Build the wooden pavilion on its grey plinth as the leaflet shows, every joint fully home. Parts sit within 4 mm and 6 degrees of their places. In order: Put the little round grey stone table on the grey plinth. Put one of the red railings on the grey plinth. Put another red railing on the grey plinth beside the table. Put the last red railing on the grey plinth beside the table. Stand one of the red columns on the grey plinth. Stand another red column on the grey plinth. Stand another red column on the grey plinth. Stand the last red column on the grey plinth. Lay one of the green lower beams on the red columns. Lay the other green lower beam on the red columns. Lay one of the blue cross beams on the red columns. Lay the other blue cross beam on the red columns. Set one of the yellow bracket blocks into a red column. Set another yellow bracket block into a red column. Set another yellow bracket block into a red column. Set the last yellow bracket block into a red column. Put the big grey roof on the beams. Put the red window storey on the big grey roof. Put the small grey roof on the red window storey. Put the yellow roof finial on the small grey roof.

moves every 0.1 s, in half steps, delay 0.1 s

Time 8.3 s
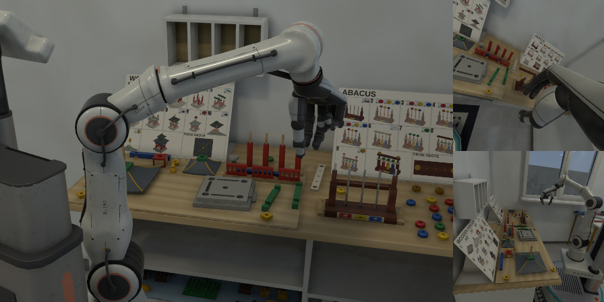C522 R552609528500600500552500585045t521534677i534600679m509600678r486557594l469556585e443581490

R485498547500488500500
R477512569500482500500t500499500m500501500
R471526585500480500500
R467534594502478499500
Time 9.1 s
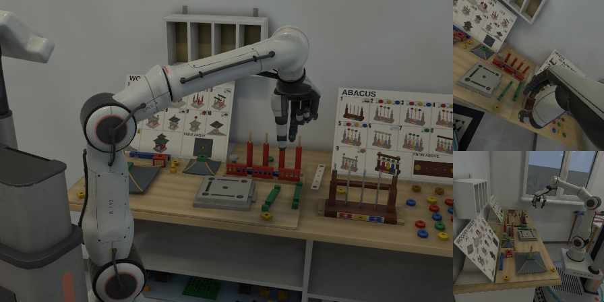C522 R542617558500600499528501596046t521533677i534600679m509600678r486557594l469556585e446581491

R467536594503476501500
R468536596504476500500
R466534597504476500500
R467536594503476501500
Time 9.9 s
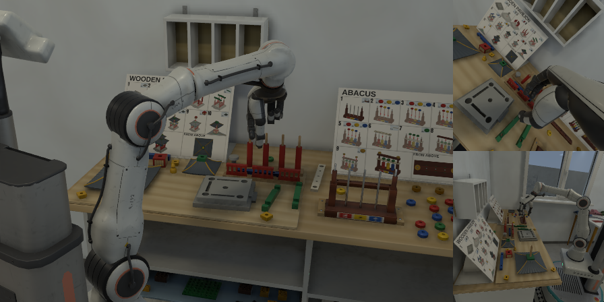C522 R528633600500600498492502600046t521533677i534600679m509600678r486557594l469556585e458583503

R468536596503476501500
R468536596504476500500
R468536596504476500500
R466538597503476501500
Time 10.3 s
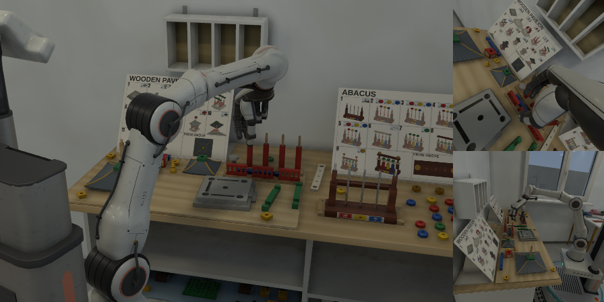C522 R522639618500600498476502597046t521533677i534600679m509600678r486557594l469556585e466588516

R470538592503478501500
R472540586504478502500
R477546572504482502500
R484550550503488501500
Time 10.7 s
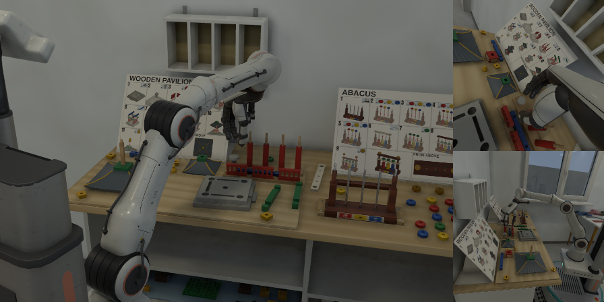C522 R514649641500600499457502590046t521533677i534600679m509600678r486557594l469556585e473598532

R493540526504494500500
R498528508
R500512500
hold
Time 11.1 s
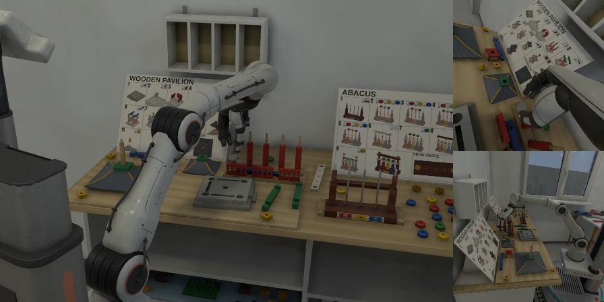C522 R512658649500600499452501588046t521533677i534600679m509601678r486557594l469556585e475602538

R502498499
hold
R502500499
R504504500
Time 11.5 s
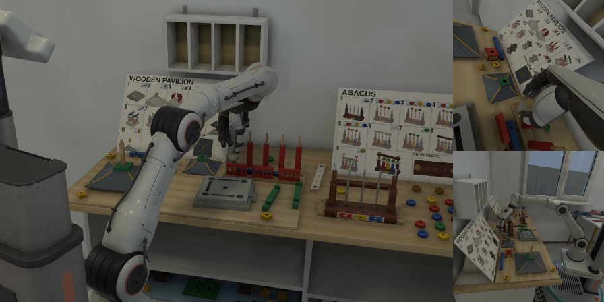C522 R512658649500600500452500588046t521533677i534600679m509601678r486557594l469556585e475602537

R510512501
R511524503
R510532501
R504534500
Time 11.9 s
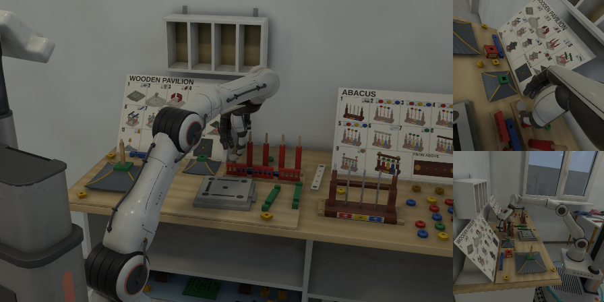C522 R513661650500600500452500588046t521533677i534600679m509601678r486557594l469556585e476603538

R502530499t500503500i500495500m500497500
R499518498t500505500i500493500m500495500
R501506497t500505500i500493499
R501500497t500505500i500493499m500495500
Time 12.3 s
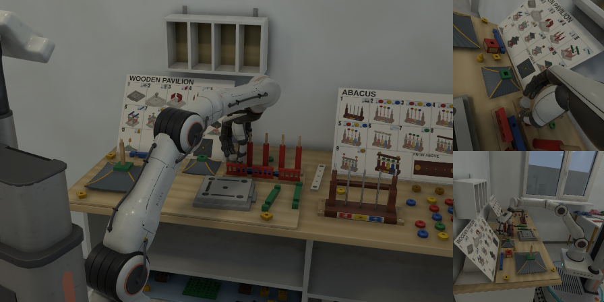C522 R514668650500600500452500588043t521534677i534597679m509599678r486557594l469556585e476604539

Rt500504500i500494500m500495500
Rt500504500m500495500
Rt500505500i500501500m500495500
Rt500499500m500495500
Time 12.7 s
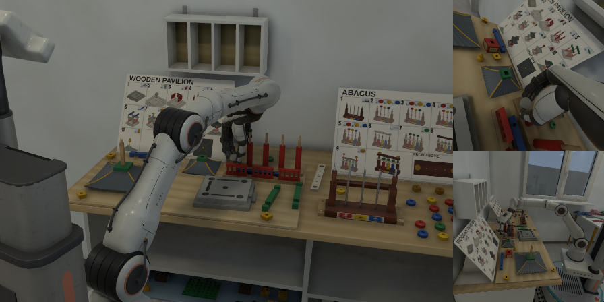C522 R514668650500600500452500588029t521540677i534589679m509592678r486557594l469556585e476603538

Rm500495500
Rt500503499i499497499m500500499
Rt501509498i499495499m500500499r500500498l501500498
Rt501510498r500500496l501501496
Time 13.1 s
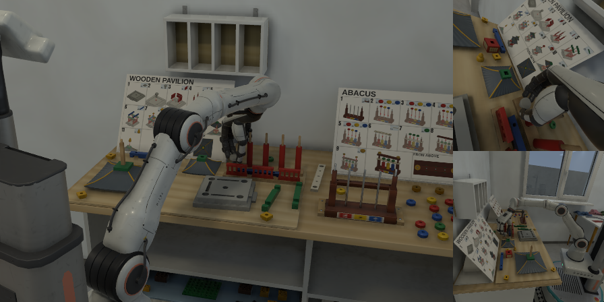C522 R514668650500600500452500588029t521539677i534590678m509588678r486557594l469556585e476603538

Rt501507499i500497500r500500496
Ri500496499m500498499r500500496l501501496
Rt500507499i499494499m500497499r500500496l501501497
Rr500501496l501501497
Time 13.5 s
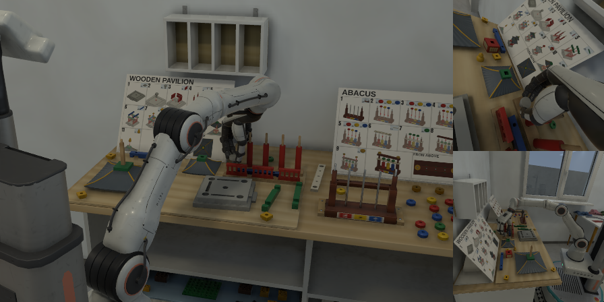C522 R514668650500600500452500588026t521542677i534590678m509589678r486557589l470557581e476603538

R499496498r500501496l500501497
Rr500501496l500501497
hold
Rt501507498r499501497l500501497
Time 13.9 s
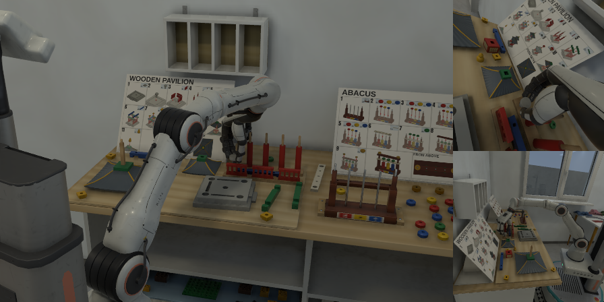C522 R514668650500600500452500588026t521542677i534589679m509589678r486558584l470558576e476603538

hold
R501488497
R501472497r500502498l500500499
R498454489500502500500
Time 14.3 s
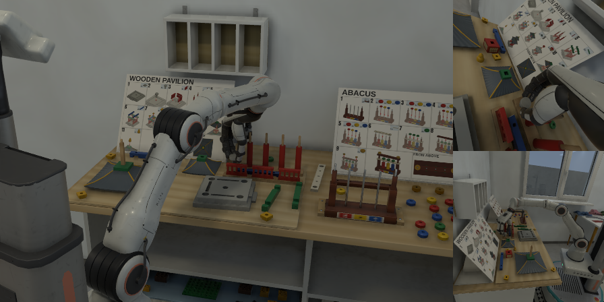C522 R514667650500600500452500588026t521542676i534589679m509589678r486559582l469559574e476603538

R495440477
R493434455497504499500
R490442431497506499500t502508498i499495498
R487454411497506499500r500501499l501500499
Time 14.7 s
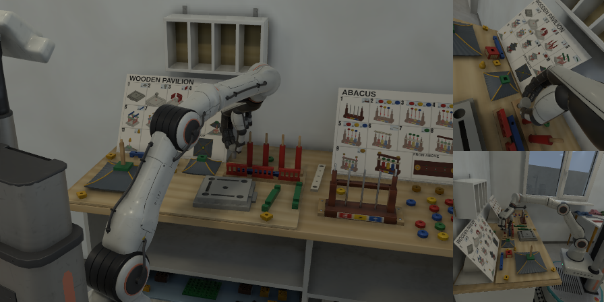C522 R513656645500600500454501589026t521542676i534589679m509589678r486560580l469559573e474600534

R487466400496506500500t502509498i499494498m500497499
R485476394497508502500t501510498i499493498
R484486392497508502500
R484494392494508502500
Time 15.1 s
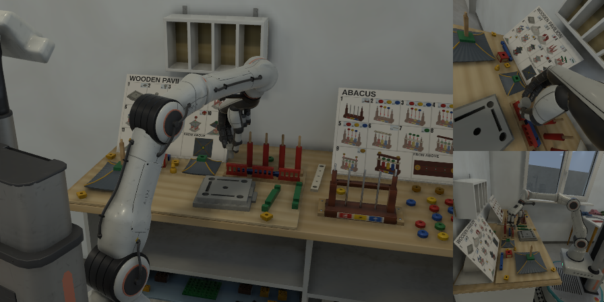C522 R510649625501600499459501591026t521542676i534590678m509589678r486561580l469559572e464588517

R484506399494506502500
R487522411494506502500
R491536433
R494540461496502500500
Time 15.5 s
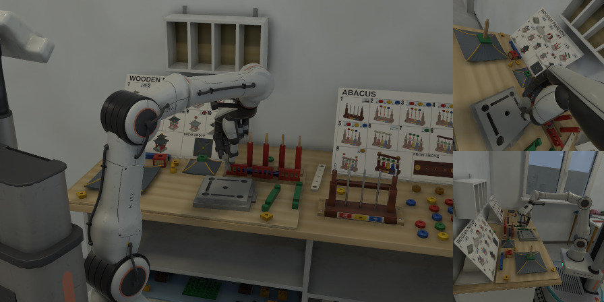C522 R507650603500600498464502593025t521543676i534590678m509589678r486561579l469559572e453582501

R497534481
R499522491
hold
R499502498498500501500
